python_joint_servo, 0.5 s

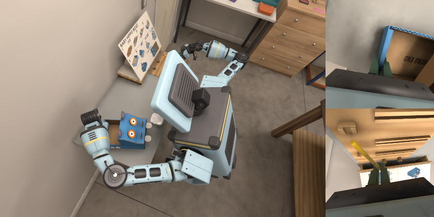R joints 104 120 -75 117 -67 43 -22, 393 -563 945, 68 15 -71, -22 97 -1, 7. L joints 131 35 -95 79 -77 94 -26, 584 218 905, -10 -4 -99, -94 -33 11, 9. Torso joints 331. Base. Camera 227 457 1881, 8 -49 -87, -93 -36 12
right.servo_j([1.813, 2.094, -1.304, 2.047, -1.175, 0.743, -0.385])
right.gripper.move(0.007)
left.servo_j([2.281, 0.610, -1.664, 1.385, -1.351, 1.634, -0.462])
left.gripper.move(0.009)
torso.move(0.331)
base.move(0.000, 0.000, 0.000)

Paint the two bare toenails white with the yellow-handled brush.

right.servo_j([1.804, 1.913, -0.983, 2.226, -1.102, 1.258, -0.451])
right.gripper.move(0.000)
left.servo_j([2.278, 0.608, -1.663, 1.378, -1.346, 1.637, -0.466])
left.gripper.move(0.000)
torso.move(0.332)
